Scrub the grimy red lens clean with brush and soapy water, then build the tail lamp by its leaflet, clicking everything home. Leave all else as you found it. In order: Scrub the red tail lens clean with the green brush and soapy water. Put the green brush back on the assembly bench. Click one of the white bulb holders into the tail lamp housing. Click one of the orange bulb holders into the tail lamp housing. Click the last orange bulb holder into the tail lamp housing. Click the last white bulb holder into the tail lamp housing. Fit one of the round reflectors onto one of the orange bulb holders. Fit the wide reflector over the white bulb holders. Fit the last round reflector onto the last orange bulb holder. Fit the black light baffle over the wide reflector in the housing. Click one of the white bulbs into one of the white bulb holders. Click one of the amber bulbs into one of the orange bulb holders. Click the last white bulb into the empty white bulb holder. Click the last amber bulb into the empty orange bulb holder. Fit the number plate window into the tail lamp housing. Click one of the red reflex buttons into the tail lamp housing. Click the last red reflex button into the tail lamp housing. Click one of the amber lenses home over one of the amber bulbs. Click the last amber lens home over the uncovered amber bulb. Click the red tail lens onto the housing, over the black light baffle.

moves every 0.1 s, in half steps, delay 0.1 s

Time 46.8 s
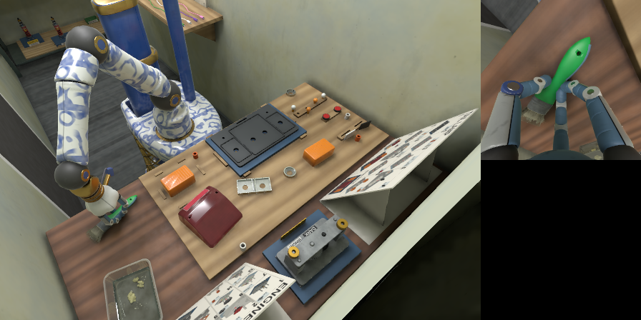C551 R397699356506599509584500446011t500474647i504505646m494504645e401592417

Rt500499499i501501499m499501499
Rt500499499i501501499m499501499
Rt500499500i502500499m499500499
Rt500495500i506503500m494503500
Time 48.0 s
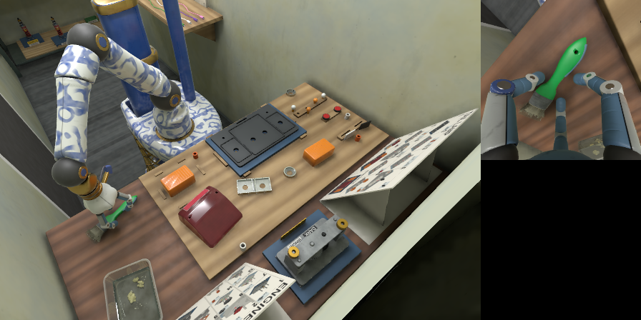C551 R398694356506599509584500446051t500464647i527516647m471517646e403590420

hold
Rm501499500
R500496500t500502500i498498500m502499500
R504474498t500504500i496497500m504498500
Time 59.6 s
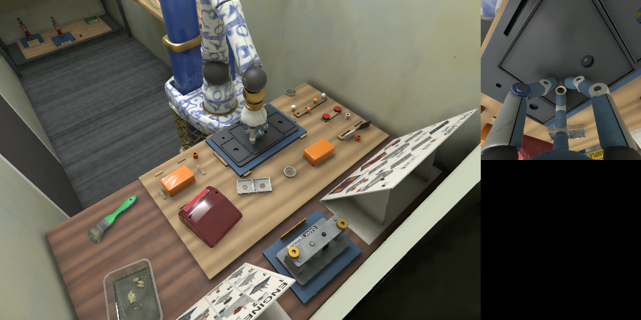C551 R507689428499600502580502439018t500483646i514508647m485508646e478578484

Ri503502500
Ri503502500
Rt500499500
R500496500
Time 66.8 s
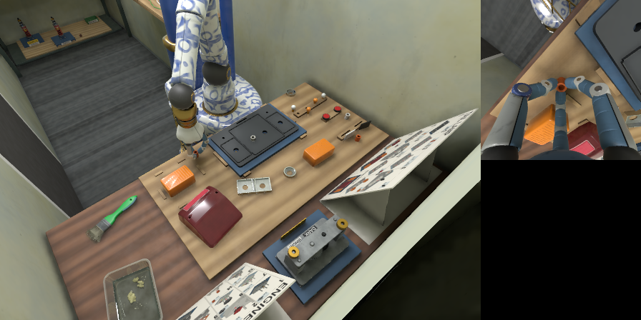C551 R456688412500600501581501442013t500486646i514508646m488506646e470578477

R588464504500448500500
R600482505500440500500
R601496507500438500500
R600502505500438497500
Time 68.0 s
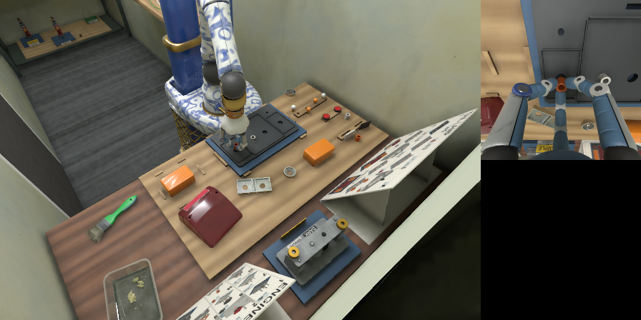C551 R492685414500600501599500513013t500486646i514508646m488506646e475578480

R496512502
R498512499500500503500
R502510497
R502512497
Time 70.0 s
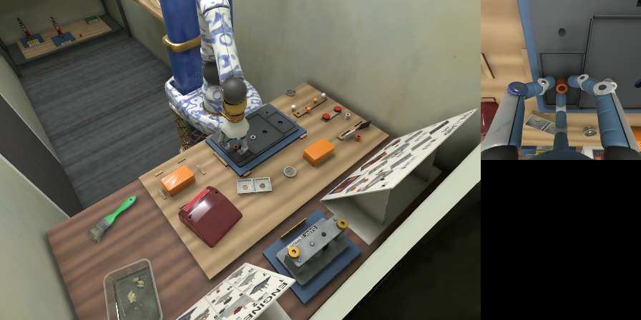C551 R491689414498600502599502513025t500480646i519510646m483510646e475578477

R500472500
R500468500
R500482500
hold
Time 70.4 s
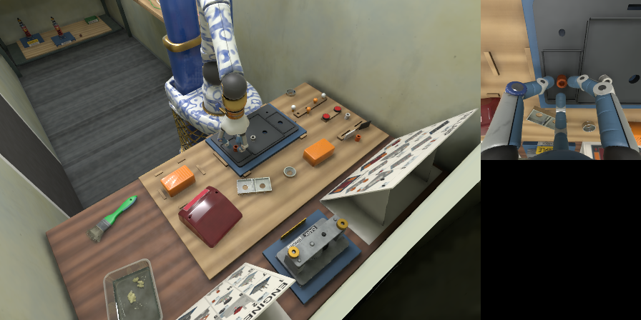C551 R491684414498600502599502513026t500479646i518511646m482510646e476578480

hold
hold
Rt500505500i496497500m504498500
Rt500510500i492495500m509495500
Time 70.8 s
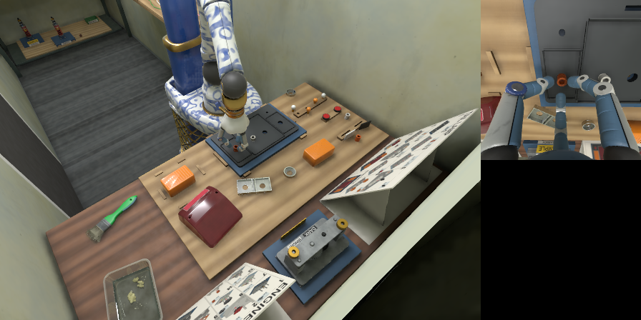C551 R491684414498600502599502513025t500480646i517510646m482510646e475578480

Rt500508497i489494495m511494495
Rt500501500i499500500m501500500
Rt500502501i498499501m502499501
Rt500508496i491494495m509494495
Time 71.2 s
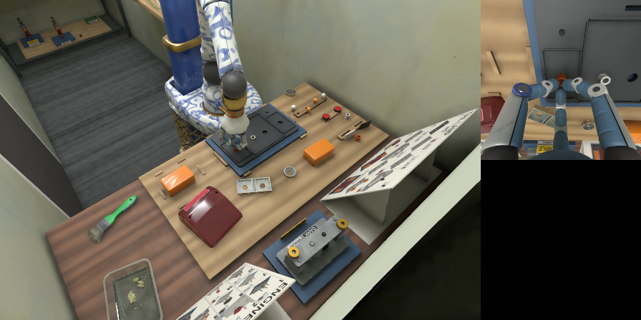C551 R491684414498600502599502513010t500486645i511506645m489506645e475578480

Rt500522486i473484479m527484479
Rt500499500i501500500m499500500
Rt500501501i498499500m502499500
Rt500497502i502502502m498502502
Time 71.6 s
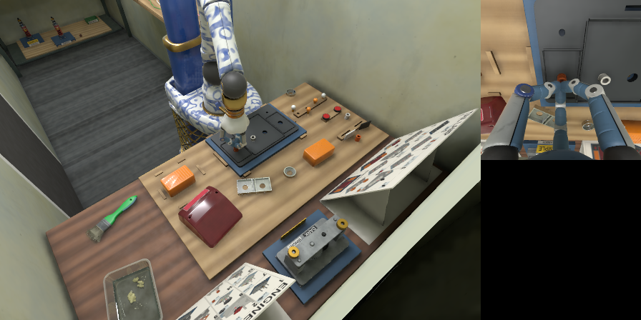C551 R491684414498600502599502513001t500491644i507504644m493504644e475578480

Rt500497502i503502503m497502503
Rt500498501i501501501m499501501
R499504502501500498500t500508496i489494494m511494494
R499510504500500497500t500502500i497499499m503499499
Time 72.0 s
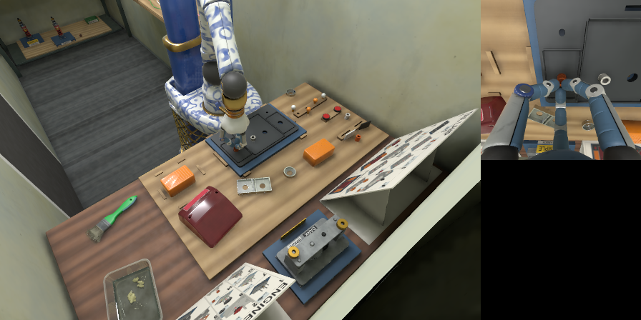C551 R491684414498600502599501513005t500489646i509505646m491505646e475578480

R499516504500500497500t500507496i490494494m510495494
R500520503t500498501i501501501m499501501
R502524501t500498501i503503502m496503502
R502526501t500498501i503503502m497503502
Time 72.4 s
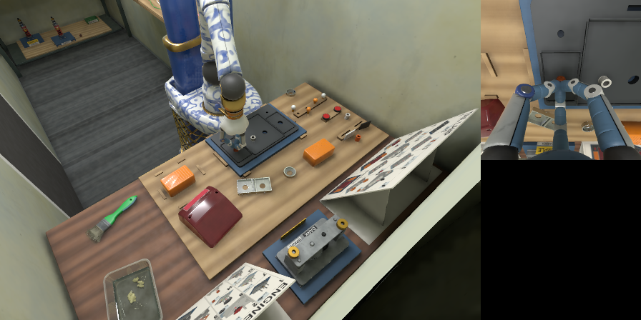C551 R491687415500600502599500513000t500490645i506502644m494502644e475578478

R500524500t500502499i498500500m502500500
Rt500506497i493497497m507497497
Rt500511495i486494493m513494493
Rt500516492i481491488m518491488
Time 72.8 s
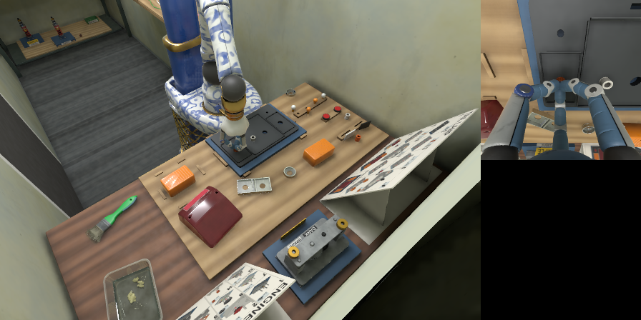C551 R491688415500600501599500513000t500491644i506502643m494502643e475578478

Rt500516491i481490486m519490487
R502512501t500513493i484492489m516492490
R502492501t500503498i495498496m506498497
R509476501t500492501i508505502m493505502
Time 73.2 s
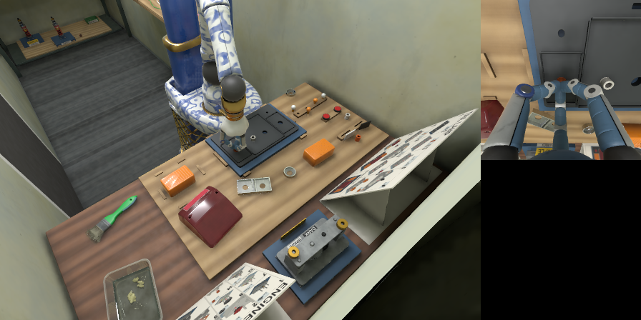C551 R491687415499600502599500513000t500492644i505502643m494502643e475578479

R522462504t500488502i512508503m488508503
R548466505m489507503
R581478507
R603490511502500501500i503502501
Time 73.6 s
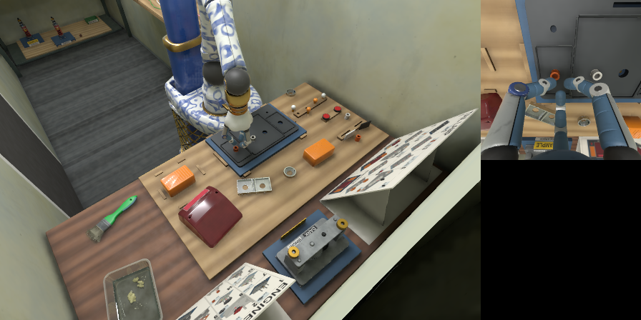C551 R501681416499600502599500513023t500480646i516509646m484509646e477578481

R612496512
R612498512503498500500e511508454
R612498512e513512445
R612500512503500500500
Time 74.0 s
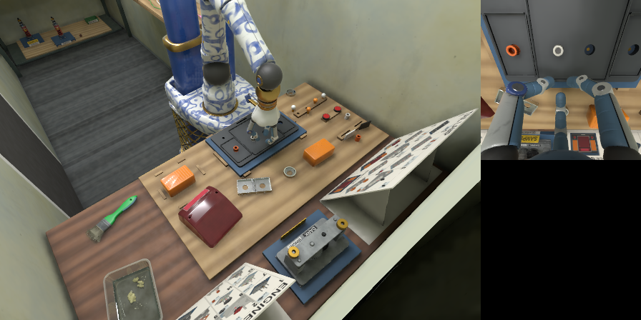C551 R524680419498600503599502514024t500480646i517510647m483510646e480580472

R614500513
R614502513
R612500512501498498500
R612500512
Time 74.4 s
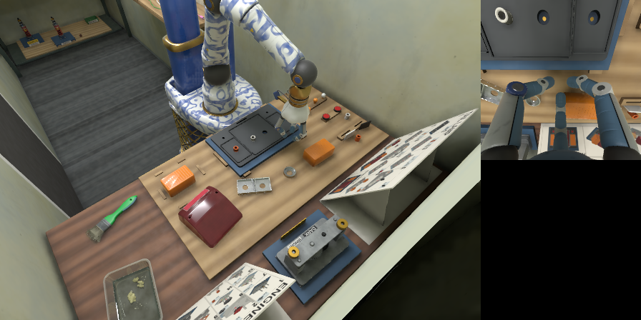C551 R545680421497600504599503514024t500480646i517510647m483510646e488585459

R613502510
R614502513500500500500
R612502512
R612502512501500498500
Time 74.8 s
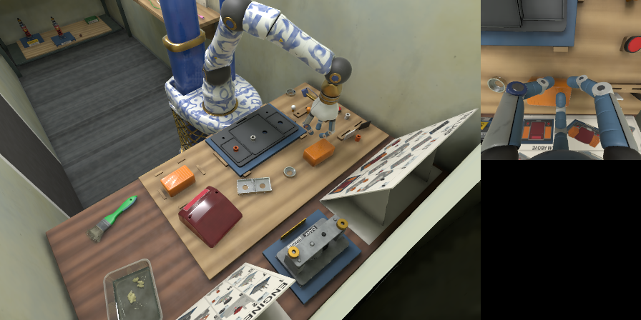C551 R569680424496600505599504515024t500480646i517510647m483510646e503594450

R612504512501498498500
R611510511
R608518511500500500500
R590526508
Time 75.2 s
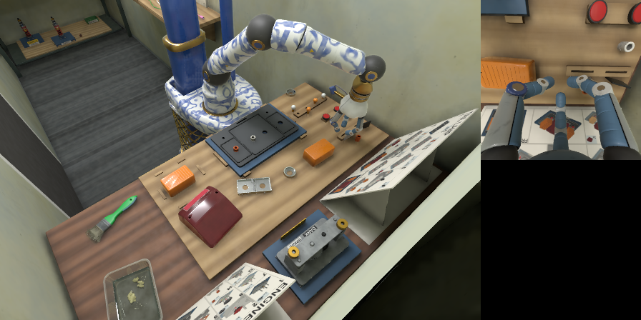C551 R593682427495600505599504516024t500480646i517510647m483510646e522608447

R561534507
R532528503500498497500
hold
R501502498
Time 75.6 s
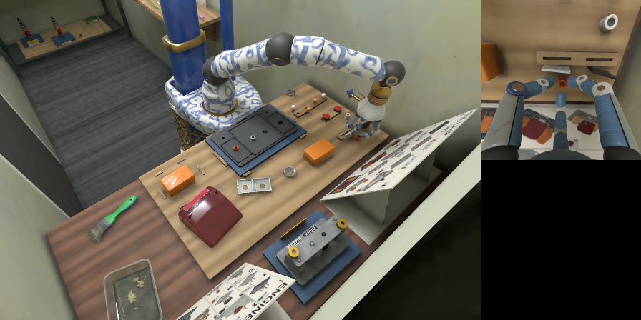C551 R605688428495600506599504516024t500480646i517510647m483510646e530616447

hold
hold
hold
hold
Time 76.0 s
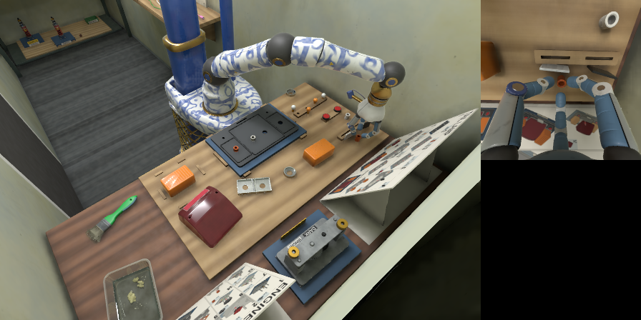C551 R604687428496600506599503517024t500480646i517510647m483510646e530616447

R500498497
hold
hold
hold
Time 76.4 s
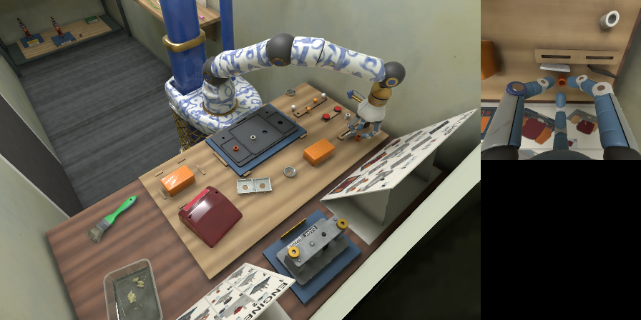C551 R604687428496600506599503517024t500480646i517510647m483510646e530616447

R504512501500498500500
R508526499500494500500
R507530497
R501524498
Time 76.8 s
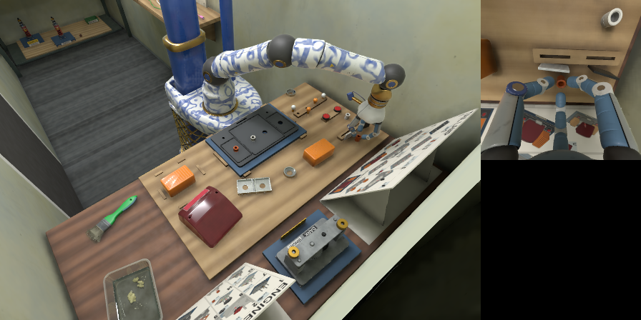C551 R606691428495600506598504519024t500480646i517510647m483510646e531618447

R500512500
hold
hold
Rt500502500i498499500m502499500
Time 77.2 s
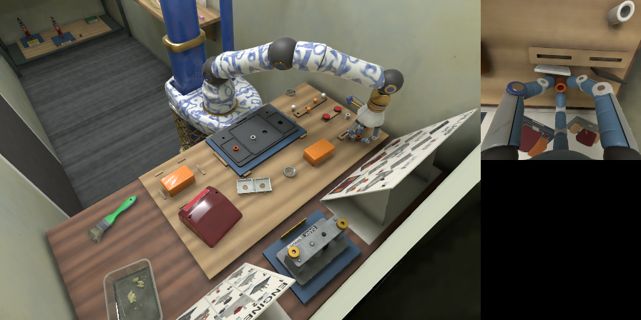C551 R606693428495600506598503519024t500480646i517510647m483510646e531618446

Rt500504500i496498500m503498500
Rm504498500
Rt500504500i496497500m504498500
Rt500504500i496497500m504498500
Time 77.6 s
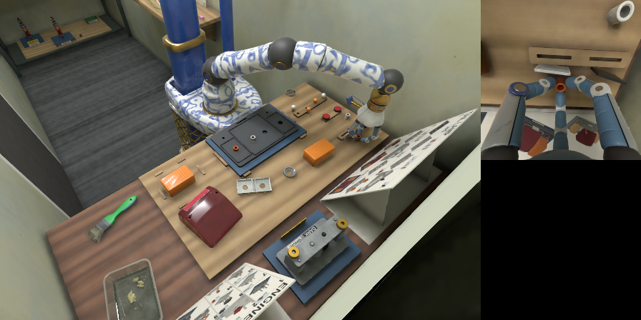C551 R606693428495600506598503519017t500483646i514508647m486508646e531618447

Rt500504500i495497500m504498500
Rt500502499i497498498m502499499
Rt500505497i493496495m507496496
R500498500t500507496i490494493m510495494
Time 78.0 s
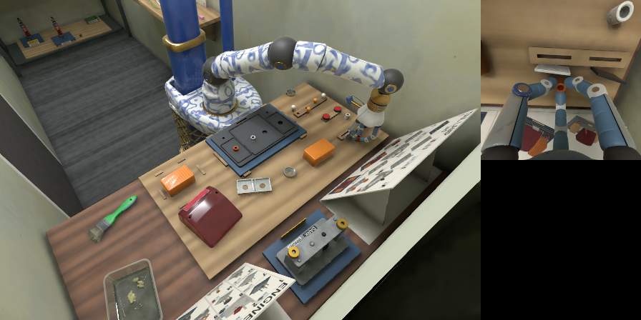C551 R606693428495600506598503519014t500485647i513507647m487507647e531618447

R500482500m509495495
R497464500i491495495
R488452503
R471450509
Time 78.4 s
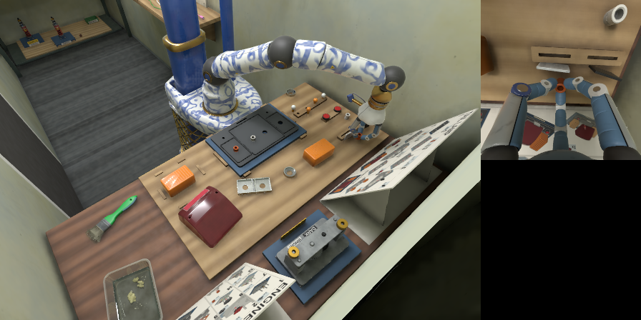C551 R605687428496600505598503519013t500485646i512507646m487507646e530616447

R443464518
R415486525498502499500
R397498529e408418515
R395498533498504499500e410428522
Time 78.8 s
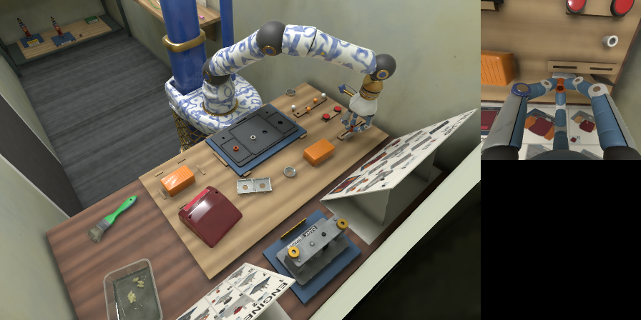C551 R592683432497600504598503518013t500485646i512507646m487507646e514600450

R396498531e417436533
R397500529499502502500
R397500529499502502500
R397498529500502500500
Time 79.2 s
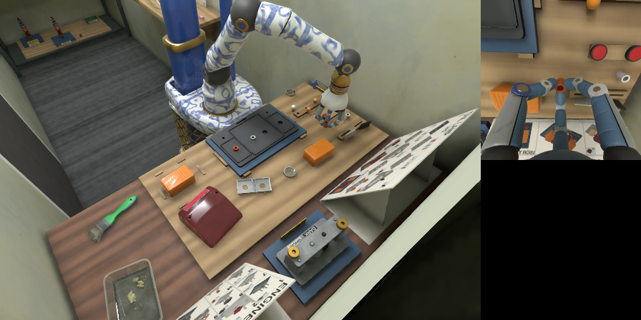C551 R567683439498600502599502516013t500485646i512507646m487507646e497587459

R398498532500502500500
R399498531500502500500
R402500530500502500500
R408504528500502500500
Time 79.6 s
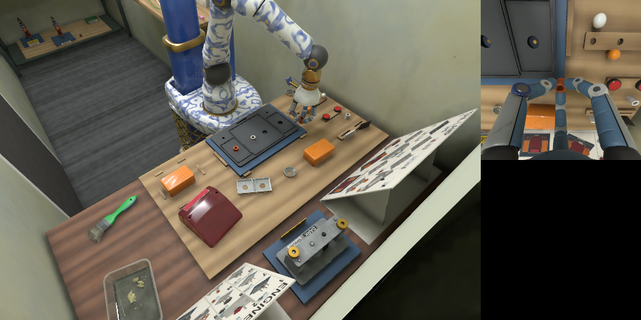C551 R545683445499600502599501514013t500485646i512507646m487507646e484579477

R429512523499502502500i492495496
R452516515
R476512505
hold
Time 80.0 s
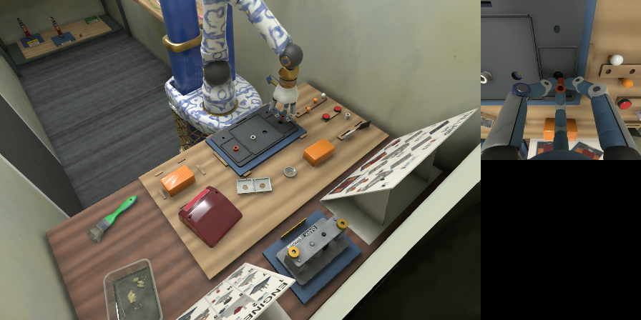C551 R534685448499600501599501513013t500485646i512507646m487507646e480578488

R500500500500500500500
hold
hold
R500504500500500503500
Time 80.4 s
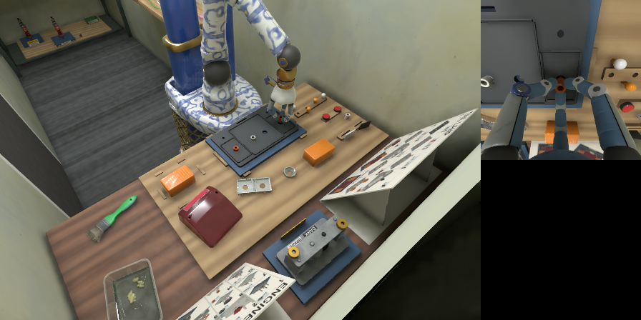C551 R534685448499600501599501513013t500485646i512507646m487507646e480578488

R502508501502500504500
R503510500
R502510497
R501512498499500502500
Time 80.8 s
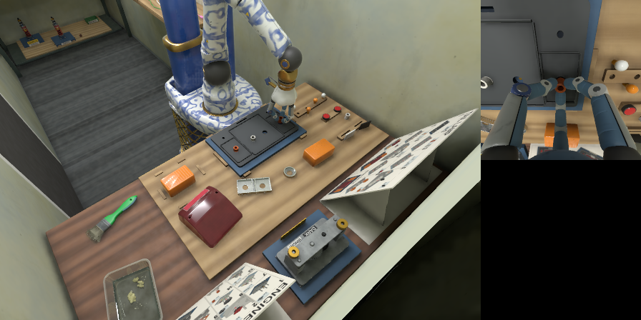C551 R534687448497600502599503513013t500485646i512507646m487507646e481578485

R500512500
R500510500
hold
hold
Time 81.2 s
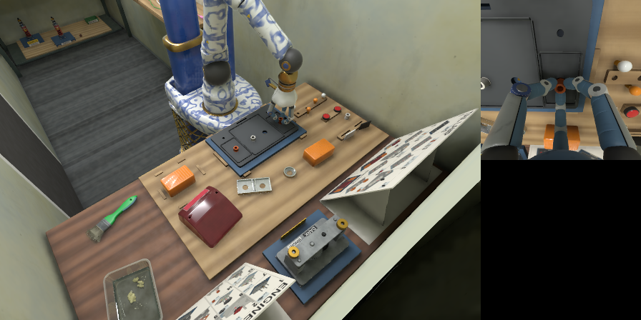C551 R534688448496600501599503513013t500485646i512506646m488506645e482578483

hold
Rt500504498i496498498m504498498
Rt500501500i499500500m501500500
Rt500499500i501500500m499501500
